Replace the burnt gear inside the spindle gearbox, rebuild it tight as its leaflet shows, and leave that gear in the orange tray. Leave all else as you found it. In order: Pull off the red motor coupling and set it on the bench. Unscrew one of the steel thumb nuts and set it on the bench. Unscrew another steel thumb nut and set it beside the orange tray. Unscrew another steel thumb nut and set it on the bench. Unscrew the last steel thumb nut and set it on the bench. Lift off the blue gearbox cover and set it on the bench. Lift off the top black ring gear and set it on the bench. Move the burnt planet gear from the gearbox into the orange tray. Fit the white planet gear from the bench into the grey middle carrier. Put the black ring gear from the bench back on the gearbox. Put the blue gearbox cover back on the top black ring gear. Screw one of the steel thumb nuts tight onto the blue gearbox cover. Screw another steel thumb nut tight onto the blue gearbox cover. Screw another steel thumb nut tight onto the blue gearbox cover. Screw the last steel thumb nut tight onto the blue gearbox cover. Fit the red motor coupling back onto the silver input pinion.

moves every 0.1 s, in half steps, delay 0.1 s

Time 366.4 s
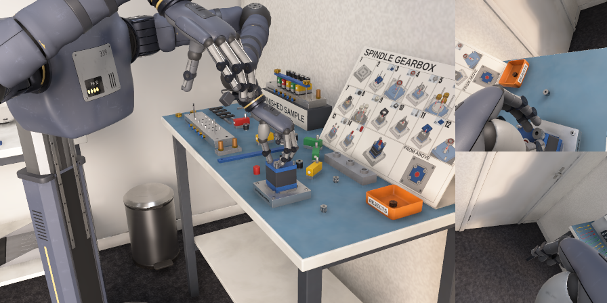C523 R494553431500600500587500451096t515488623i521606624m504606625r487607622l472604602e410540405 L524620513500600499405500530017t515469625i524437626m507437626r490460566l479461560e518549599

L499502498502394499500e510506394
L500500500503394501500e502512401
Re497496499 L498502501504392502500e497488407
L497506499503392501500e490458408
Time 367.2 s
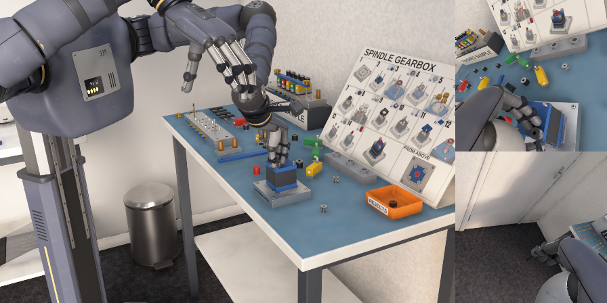C523 R494553430500600500587500451096t515488623i521606624m504606625r487607622l472604602e410540405 L524621512500600500454500411017t515469625i524437626m507437626r490460566l479461560e518544563

hold
L500500500
Lt500497500i499502500m500502500
Lt500493500i499506500m500506500
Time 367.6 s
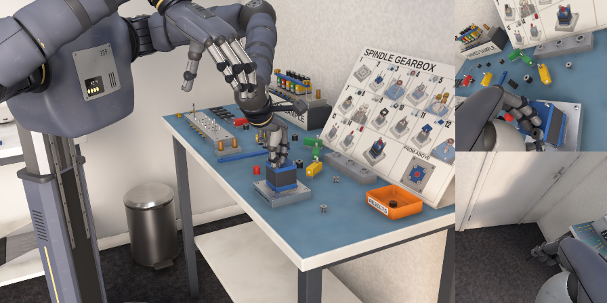C523 R494553430500600500587500451096t515488623i521606624m504606625r487607622l472604602e410540405 L524621512500600500456500410017t515469625i524437626m507437626r490460566l479461560e518543562

L500500500500504500500t500493500i500506500
L501500502500510500500t500497499i500506499m500506499
L501500502500520500500t500494498i500502499m499502499
L500500500500548500500t501489496i499503498m499503498r500500498l500500498
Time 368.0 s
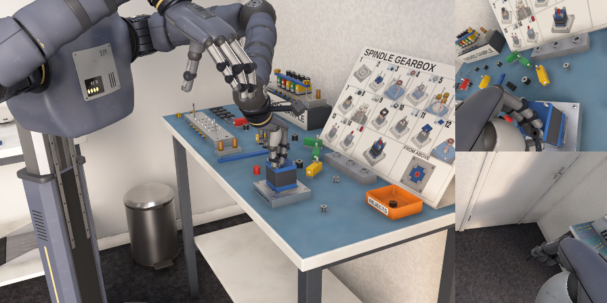C523 R494553430500600500587500451096t515488623i521606624m504606625r487607622l472604602e410540405 L524621512500600500451500413010t515467625i524442626m507442626r490460566l479461560e518543562

L500500500500582500500t501484495i499505498m499504497r500500497l501500497e503474537
L499500503500600500500
L499498503499606498500t500487496m500504498r500500497l501499497e503468568
L502500503498608501500i498506498r500500497
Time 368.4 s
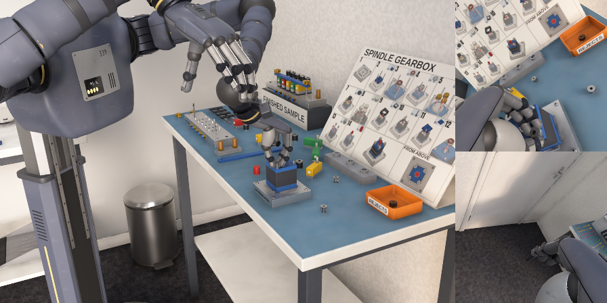C523 R493553430500600500587500451096t515488623i521606624m504606625r487607622l472604602e410540405 L524622512500600501409500459006t516463624i524442625m506443625r491460563l479461557e518539569

L501500502498608501500m500505498l500500498
L501500502498606501500t499488496r499500497l500500498e494506608
L501500502498604501500e489526615
L501498502498600501500r500499497l500499498
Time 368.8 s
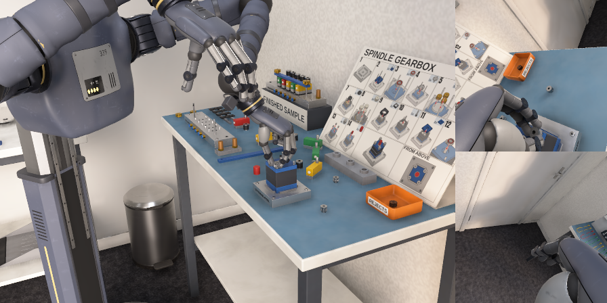C523 R494553430500600500587500451096t515488623i521606624m504606625r487607622l472604602e410540405 L524622512499600501408499538006t516463625i523441625m506442625r490460559l479460554e518536589

L500500500498594501500
L500500500498586501500
L500498500497566499500r499499499l500499499
L500500500497546499500e494468497
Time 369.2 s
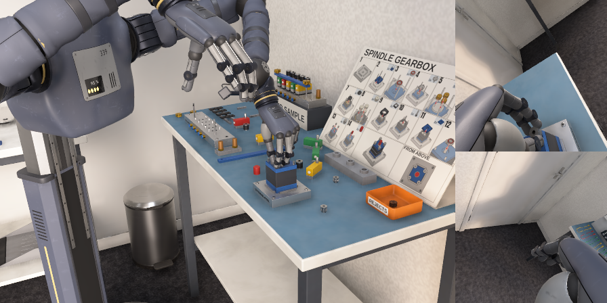C523 R494553431500600500587500451096t515488623i521606624m504606625r487607622l472604602e410540405 L524622513500600501453499588006t516463624i523441625m506442625r490459557l479459552e515537605

L499500498498538501500
L499500498500538500500t499489496r500499499e497466479
L500498500500536500500e500496496
L502498499500538500500e505534516
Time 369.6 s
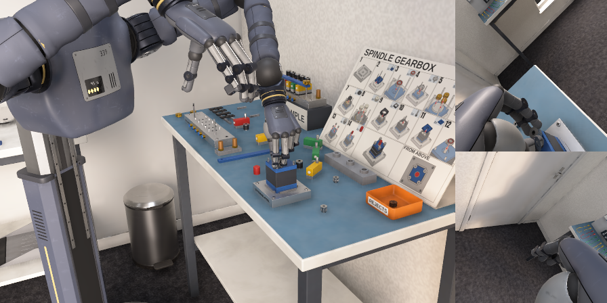C523 R494553430500600500587500451096t515488623i521606624m504606625r487607622l472604602e410540405 L524622513500600500481500598007t515464624i523442625m506442625r490458556l478458551e513529603

L502500499500546500500e507566528
L500500500500550500500
L500498500500550500500
L500498500500556500500
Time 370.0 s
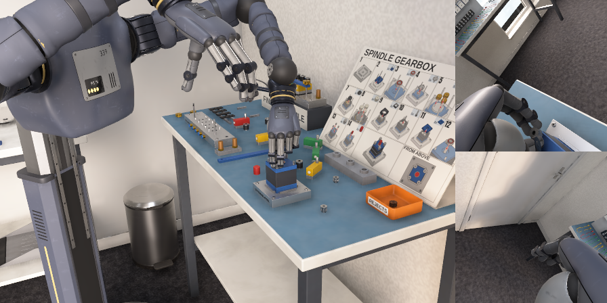C523 R494553431500600500587500451096t515488623i521606624m504606625r487607622l472604602e410540405 L524622513500600501515499599006t515464624i523442625m506443625r490458556l478458551e515540607

L500500500500572500500
L500500500500588500500
L499500498498598501500e518528432
L499500498500604500500t498488496r500499499
